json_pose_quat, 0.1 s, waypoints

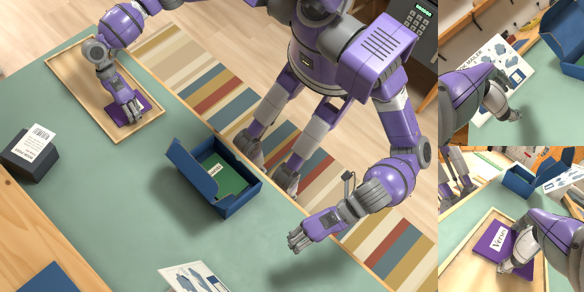R 427 -367 757, -7 3 -100, 7 100 2, 84, tips 16 -2 125, 20 98 127, 4 97 125, -13 97 122. L 419 336 907, 20 -7 -98, -92 33 -21, 52, tips 15 -13 124, 21 -80 125, 4 -80 125, -13 -81 121. Base. Camera 961 435 2167, -40 -30 -87, -70 71 7
{"right": {"position": [0.427, -0.367, 0.757], "rotation": [0.035, -0.035, -0.999, -0.012], "gripper": 0.084, "thumb": [0.016, -0.002, 0.125], "index": [0.020, 0.098, 0.127], "middle": [0.004, 0.097, 0.125], "ring": [-0.013, 0.097, 0.122]}, "left": {"position": [0.419, 0.336, 0.907], "rotation": [0.061, -0.572, 0.813, -0.085], "gripper": 0.052, "thumb": [0.015, -0.013, 0.124], "index": [0.021, -0.080, 0.125], "middle": [0.004, -0.080, 0.125], "ring": [-0.013, -0.081, 0.121]}, "base": [0.000, 0.000, 0.000]}

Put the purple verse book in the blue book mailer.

{"right": {"position": [0.428, -0.367, 0.805], "rotation": [0.034, -0.036, -0.999, -0.012], "gripper": 0.070, "thumb": [0.017, 0.039, 0.121], "index": [0.020, 0.080, 0.129], "middle": [0.004, 0.084, 0.125], "ring": [-0.012, 0.093, 0.123]}, "left": {"position": [0.418, 0.336, 0.908], "index": [0.021, -0.081, 0.125]}, "base": [-0.001, 0.000, 0.000]}
